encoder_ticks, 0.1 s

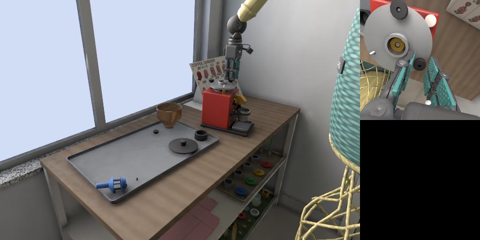R joints 154 45 -14 118 -61 -36 27, 555 -538 1035, 0 0 -100, -15 -99 0, 29. Torso joints 788. Base. Camera 301 628 1327, 38 -83 -42, -91 -42 1
3798,2559,1889,3387,1360,1641,2352,29,788,0,0,2048

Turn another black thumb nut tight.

3821,2622,1916,3387,1290,1580,2066,29,786,0,0,2048
